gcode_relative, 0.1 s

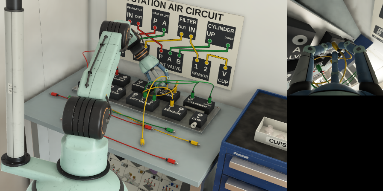R 623 -81 67, -6 -69 -72, -7 -72 69, 21, tips 0 -19 146, 17 8 146, -16 9 146. Base. Camera -994 -445 934, 84 24 -49, 30 -95 6

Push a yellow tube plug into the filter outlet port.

G91 G1 X0.0 Y0.0 Z0.0 A0.0 B0.0 C0.0 S31.4
M100 (index) -1.6 -2.3 0.4
M100 (middle) 1.9 -2.4 -0.3
